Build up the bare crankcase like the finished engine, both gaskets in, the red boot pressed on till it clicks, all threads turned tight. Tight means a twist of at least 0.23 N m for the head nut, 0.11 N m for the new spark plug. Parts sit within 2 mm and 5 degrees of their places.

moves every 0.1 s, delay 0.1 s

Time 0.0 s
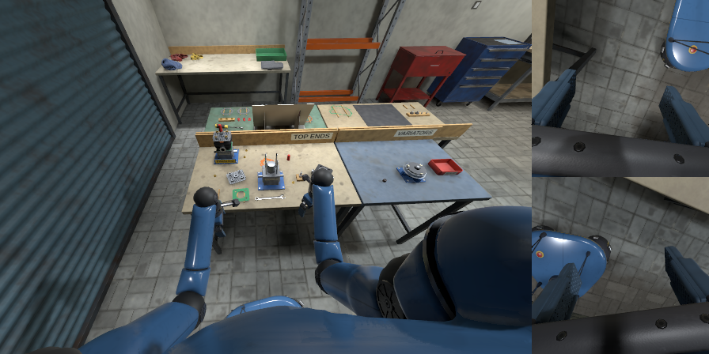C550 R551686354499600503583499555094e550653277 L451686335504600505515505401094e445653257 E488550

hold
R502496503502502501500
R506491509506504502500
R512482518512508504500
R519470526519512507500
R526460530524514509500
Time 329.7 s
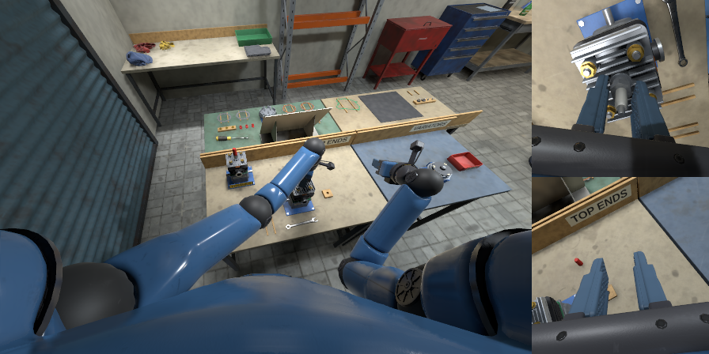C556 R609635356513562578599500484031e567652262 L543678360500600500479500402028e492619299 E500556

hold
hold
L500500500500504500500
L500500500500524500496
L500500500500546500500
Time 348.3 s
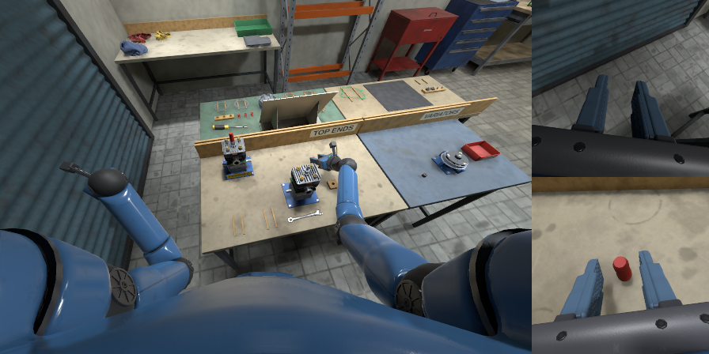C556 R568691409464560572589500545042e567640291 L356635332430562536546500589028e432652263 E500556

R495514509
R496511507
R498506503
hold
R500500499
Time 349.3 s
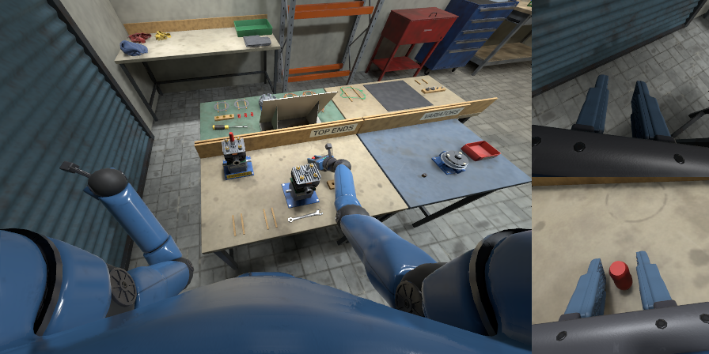C556 R566697413464560572589500545029e568635298 L356635332430562536546500589028e432652263 E500556

R500499500
hold
R500498500
R500493500
R500485500
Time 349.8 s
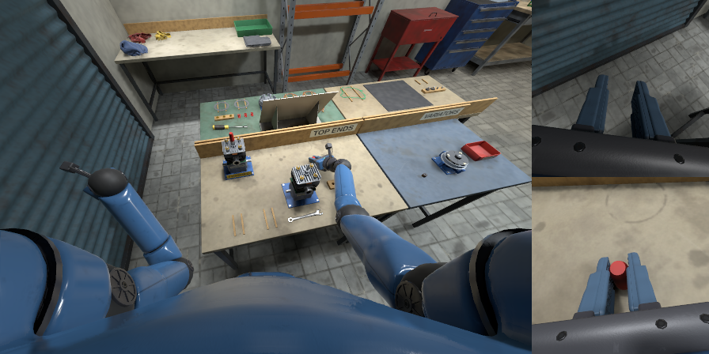C556 R566697413464560572589500545019e568635298 L356635332430562536546500589028e432652263 E500556

R500476499
R499467498500499500500
R498456494
R498448489500498500500
R496446483
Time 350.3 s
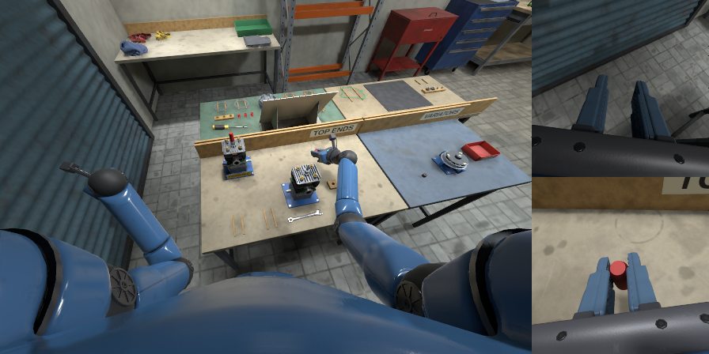C556 R565679411464560571589500546019e566639293 L356635332430562536546500589028e432652263 E500556

R495447477500498500500
R493450471500497501500
R492452467500496501500
R491456462500496500500
R491461457500496500500
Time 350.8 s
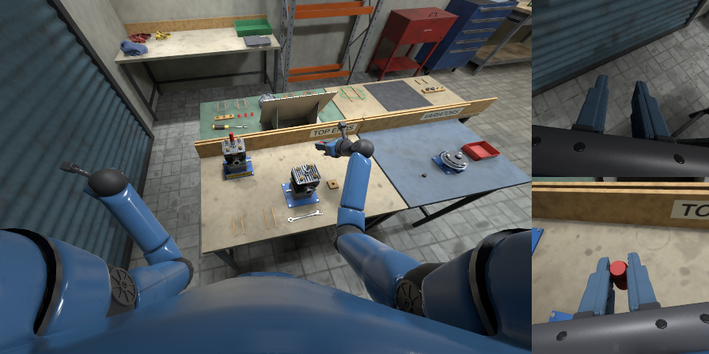C556 R562651396461560570587499550019e565644285 L356635332430562536546500589028e432652263 E500556

R490467453500496501500
R488471450500496501500
R488477447500495500500
R488484445500495500500
R488492447499496501500
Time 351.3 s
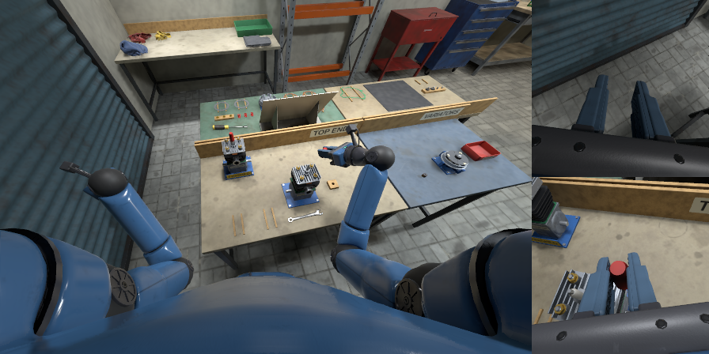C556 R556635369456560567583499555019e562649272 L356635332430562536546500589028e432652263 E500556

R488498452499496501500
R491502464500496500500
R495504478
R498503490
hold
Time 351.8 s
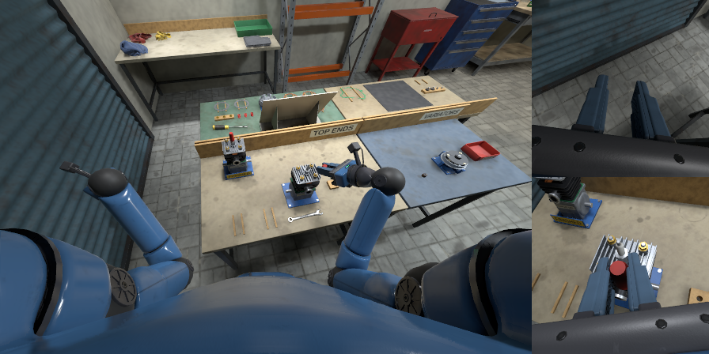C556 R552634349453560565580499559019e558653257 L356635332430562536546500589028e432652263 E500556

hold
hold
R496500506
R490500512
R484500520
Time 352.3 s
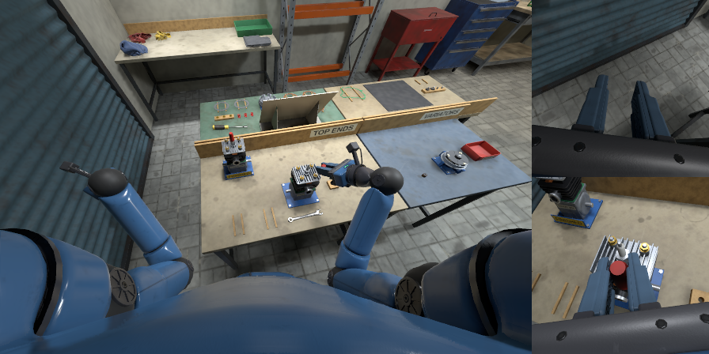C556 R550635351452560564580500560019e558653257 L356635332430562536546500589028e432652263 E500556

R480500527
R482502524
R488504517
R494507508500500501500
R499509501
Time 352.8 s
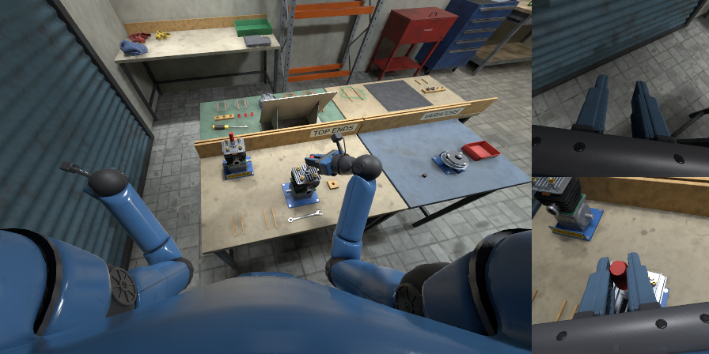C556 R542636362452560564580500560019e558652264 L356635332430562536546500589028e432652262 E500556

R500506499
R500502499
hold
hold
hold
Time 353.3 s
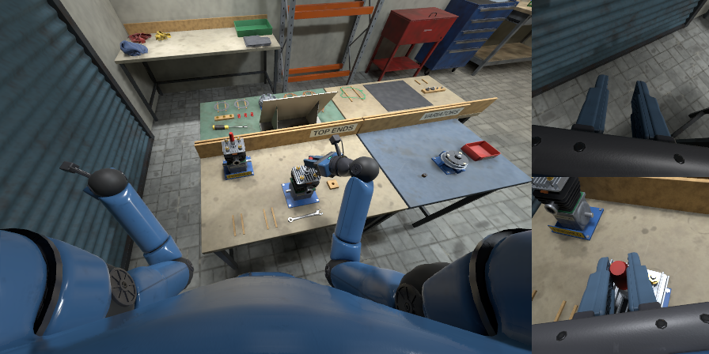C556 R542638362452560564580500560019e557652263 L356635332430562536546500589028e432652263 E500556

hold
R501500500
R501502500
R500504500500500499500
R500505500
R500506500
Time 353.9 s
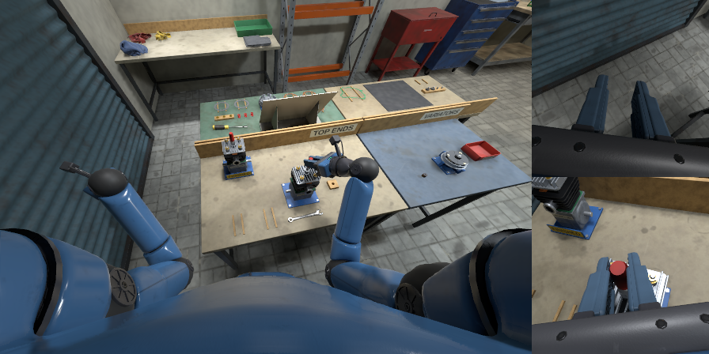C556 R542639362452560564580500560019e557653262 L356635332430562536546500589028e432652263 E500556

R500506500
R500506500
R500505500
R500505500
R500504499
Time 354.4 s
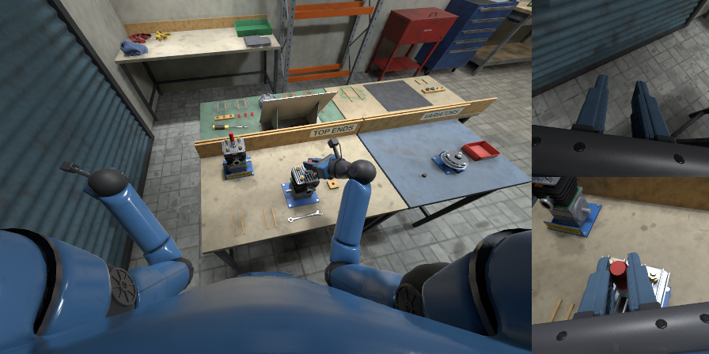C556 R542643362452560564580500560019e556653260 L356635332430562536546500589028e432652263 E500556

R500502500
R500501500
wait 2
R500502500
R500504500
R500507500
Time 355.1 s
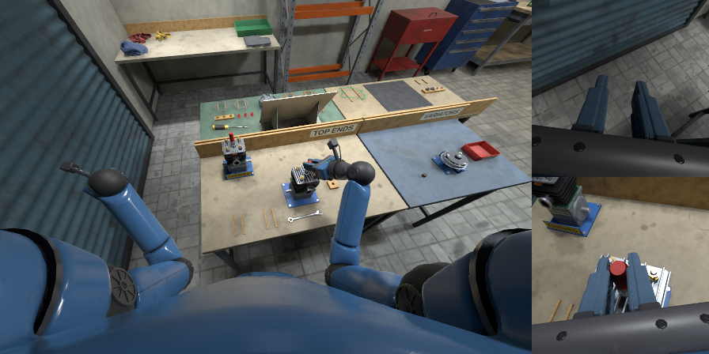C556 R542644362452560564580499560019e556653260 L356635332430562536546500589028e432652263 E500556

R500509500
R500512500
R500515500
R500517500
R500519501
